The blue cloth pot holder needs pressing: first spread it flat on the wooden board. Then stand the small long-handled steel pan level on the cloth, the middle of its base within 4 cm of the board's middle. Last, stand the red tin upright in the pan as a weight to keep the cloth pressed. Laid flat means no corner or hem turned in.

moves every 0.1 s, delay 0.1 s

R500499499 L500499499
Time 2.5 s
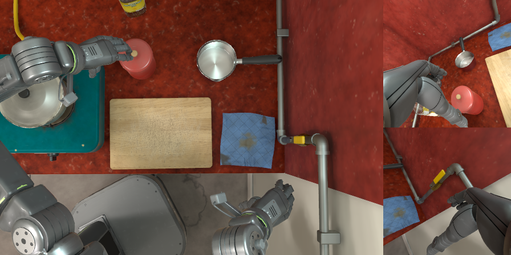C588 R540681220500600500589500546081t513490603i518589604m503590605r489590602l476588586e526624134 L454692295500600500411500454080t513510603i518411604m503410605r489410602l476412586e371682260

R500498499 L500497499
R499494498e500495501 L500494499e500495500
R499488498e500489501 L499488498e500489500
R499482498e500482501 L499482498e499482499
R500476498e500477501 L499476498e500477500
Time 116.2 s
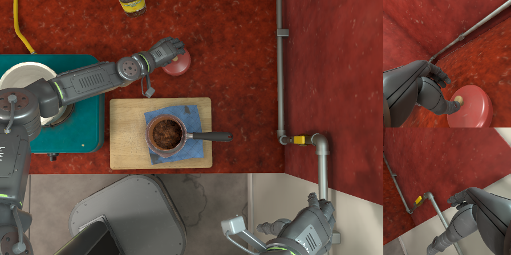C588 R540633221500600500589500546081t513490603i518589604m503590605r489590602l476588586e526576134 L489750315528594520424534445037t512486605i518436606m503435605r490434602l477433592e408673263

L507494494498504497500e503497502
L509494492497505498500e505495505
L510494490496506499500e505493506
L509494489495507500500e505493506
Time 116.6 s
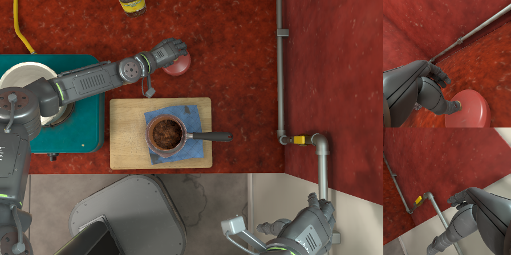C588 R540633221500600500589500546081t513490603i518589604m503590605r489590602l476588586e526576134 L493748313531594515422534448037t512486605i518436606m503435605r490434602l477433592e409671264

L507495488494507501500e505493506
L504498489493506504500e505492506
L500500492493504506500e505492506
L496502496494501509500e505491507
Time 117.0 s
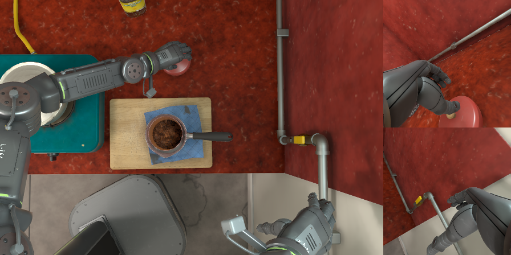C588 R540633221500600500589500546081t513490603i518589604m503590605r489590602l476588586e526576134 L494748310529595506417529452037t512486605i518436606m503435605r490434602l477433592e410669266

L493501501496498510500e504491507
L491500504499496509500e504491507
L490499508501494508500e503491506
L490498510502493507500e503492505
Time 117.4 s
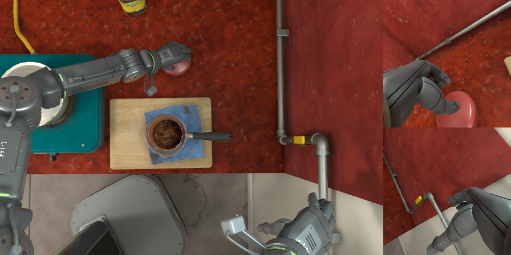C588 R540633221500600500589500546081t513490603i518589604m503590605r489590602l476588586e526576134 L492749311519598504416518449037t512486605i518436606m503435605r490434602l477433592e411666268

L492496512503493505500e503493504
L494495511503494504500e503495504
L495496509503495502500e502496503
L497497505
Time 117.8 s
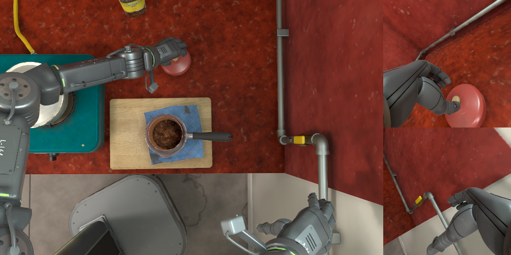C588 R540633221500600500589500546081t513490603i518589604m503590605r489590602l476588586e526576134 L489748315513599508419515443037t512486605i518436606m503435605r490434602l477433592e412664270

hold
L499498500
hold
hold
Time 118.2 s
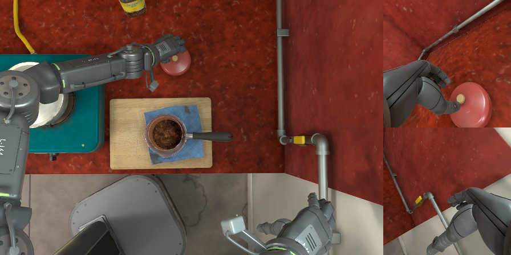C588 R540633221500600500589500546081t513490603i518589604m503590605r489590602l476588586e526576134 L489748316513599509420516442037t512486605i518436606m503435605r490434602l477433592e412663270

hold
L500504498
L500510498
L500516498
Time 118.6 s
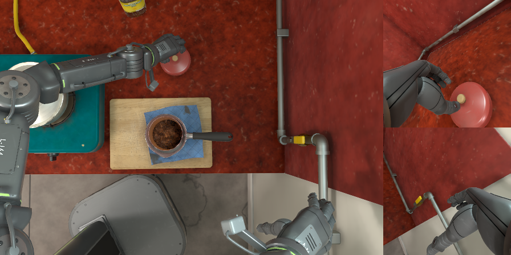C588 R540633221500600500589500546081t513490603i518589604m503590605r489590602l476588586e526576134 L489748316513599509420516442037t512486605i518436606m503435605r490434602l477433592e412664270

L500518499
L499519498
L499517498
L499511498
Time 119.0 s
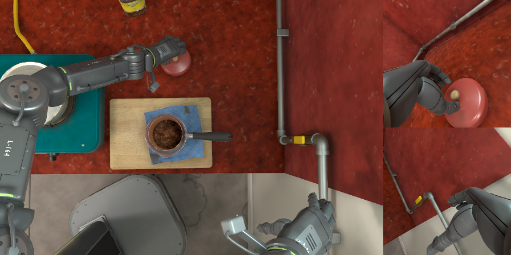C588 R540633221500600500589500546081t513490603i518589604m503590605r489590602l476588586e526576134 L489755316513599509420516443037t512486605i518436606m503435605r490434602l477433592e416668268

hold
hold
L500500499
hold
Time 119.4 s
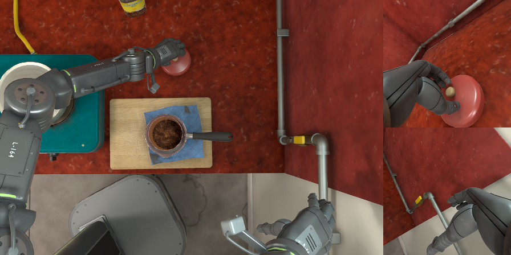C588 R540633220500600500589500546081t513490603i518589604m503590605r489590602l476588586e526576134 L489757316513599509420516443037t512486605i518436606m503435605r490434602l477433592e417669267

hold
Lt500500499
Lt500494500i500506500m500505500r500505500l500504500
Lt500495500
